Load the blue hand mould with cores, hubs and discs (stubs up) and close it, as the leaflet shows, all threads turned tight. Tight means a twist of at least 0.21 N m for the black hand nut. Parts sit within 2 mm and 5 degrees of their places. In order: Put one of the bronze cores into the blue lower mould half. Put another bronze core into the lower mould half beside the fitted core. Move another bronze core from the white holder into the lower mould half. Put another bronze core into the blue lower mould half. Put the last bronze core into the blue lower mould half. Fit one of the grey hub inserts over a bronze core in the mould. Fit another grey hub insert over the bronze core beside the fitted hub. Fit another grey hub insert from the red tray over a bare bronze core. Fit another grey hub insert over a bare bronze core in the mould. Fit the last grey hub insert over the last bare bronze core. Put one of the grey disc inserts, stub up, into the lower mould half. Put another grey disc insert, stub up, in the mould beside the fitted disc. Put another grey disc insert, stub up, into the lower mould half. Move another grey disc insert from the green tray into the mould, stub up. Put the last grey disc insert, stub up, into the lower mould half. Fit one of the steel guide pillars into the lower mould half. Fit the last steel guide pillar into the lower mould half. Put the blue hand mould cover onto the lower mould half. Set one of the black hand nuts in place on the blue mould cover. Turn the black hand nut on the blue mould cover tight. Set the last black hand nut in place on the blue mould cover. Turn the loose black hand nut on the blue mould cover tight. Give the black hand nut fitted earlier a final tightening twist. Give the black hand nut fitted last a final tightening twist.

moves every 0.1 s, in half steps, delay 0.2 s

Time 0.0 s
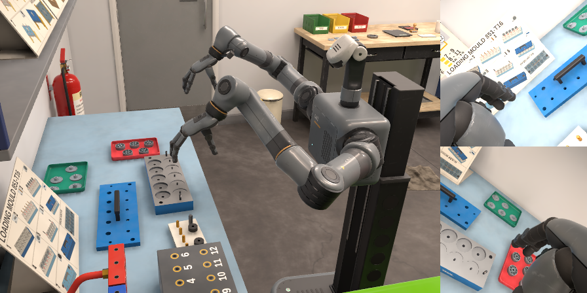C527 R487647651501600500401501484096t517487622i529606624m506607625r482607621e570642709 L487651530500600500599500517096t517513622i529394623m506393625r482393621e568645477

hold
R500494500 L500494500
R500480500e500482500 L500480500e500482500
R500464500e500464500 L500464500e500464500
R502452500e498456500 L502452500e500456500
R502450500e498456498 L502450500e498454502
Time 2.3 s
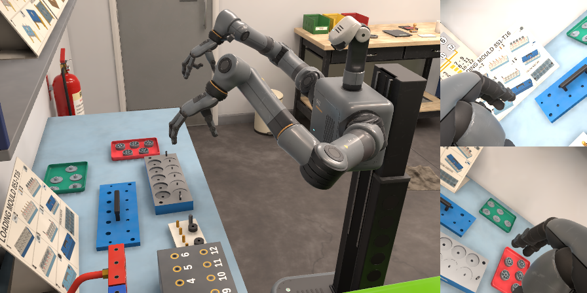C527 R487632651501600500401501484096t517487622i529606623m506607625r487541580e570627709 L487636530500600500599500517096t517513622i529394623m506393625r482393621e568630477

B503500498
B513500490
B528499477
L488504502 B541499465
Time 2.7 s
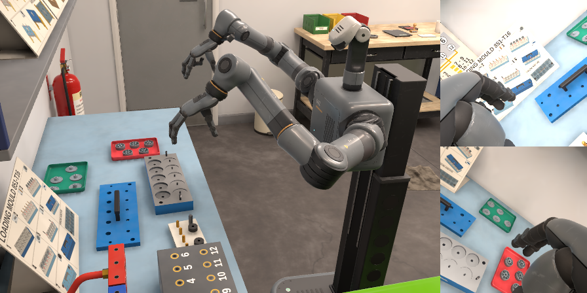C527 R487631651501600500401501484096t517487622i529606623m506607625r487540567e570627709 L487636530500600500599500517096t517513622i529394623m506393625r482393621e568630477

B549498460
R490508505 B550498461
L500500502 B543499466
B530499478
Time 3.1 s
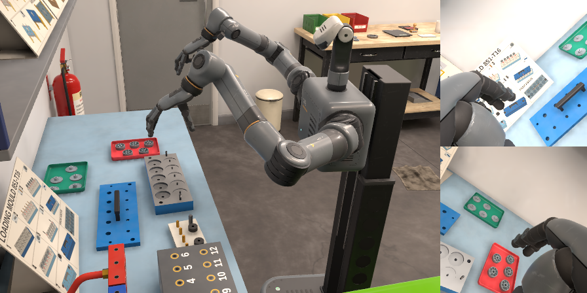C527 R477631662501600500400501493096t517487622i529606623m506607625r487540567e565627712 L465636542500600500600500508096t517513622i529394623m506393625r482393621e541630481

R513492496 B514500490
R511492494 L513494494 B509500505
B518500523
L499500496 B533501540
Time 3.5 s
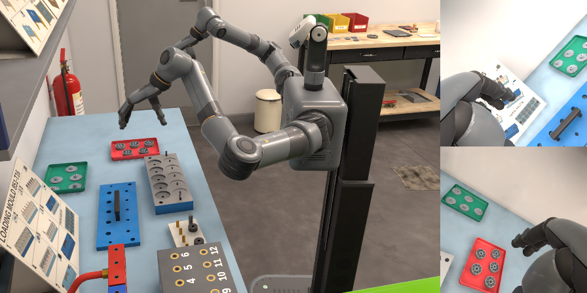C527 R468632672502600500400502501096t517487622i529606623m506607625r487540567e561627714 L447636553501600500600499500096t517513622i529394623m506393625r482393621e519630486

R481508495 L483510495 B545502552
B552503558
B552503556
R506496496 B546502549
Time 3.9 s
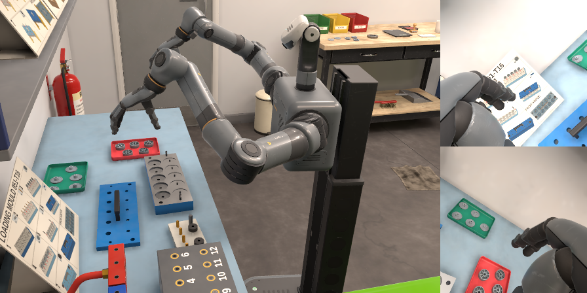C527 R449631658500600499400500490096t517487622i529606623m506607625r487540567e535627710 L441635537499600500599501510096t517513622i529394623m506393625r482393621e518630478

B535501537
B521501522
R507498509 B505500510
L505496508 B488500511
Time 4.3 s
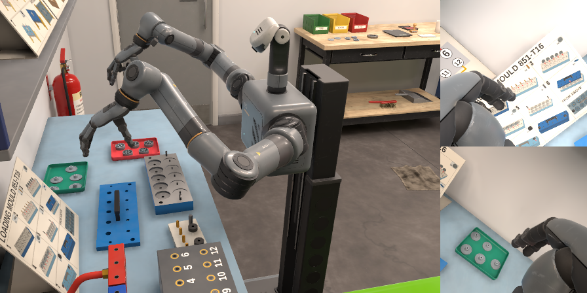C527 R418632631502600500403502475096t517487622i529606623m506607625r487540567e496627697 L429636511500600501597500525096t517513622i529394623m506393625r482393621e515630466

R511494507 L509494507 B473500525
R514492501 L514492501 B460499543
L515494494 B450498557
R507496493 B444497563
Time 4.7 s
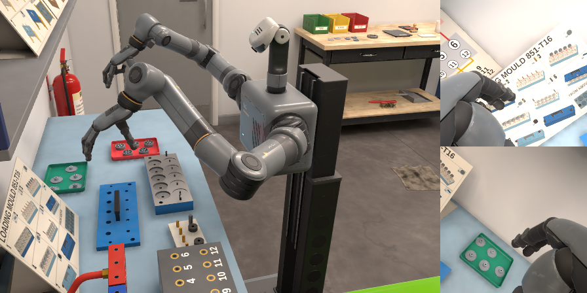C527 R419632627502600500404502471096t517487622i529606623m506607625r487540567e495627695 L435636508501600500595499530096t517513622i529394623m506393625r482393621e524630465

B444497562
B448497556
B455498547
B467499534
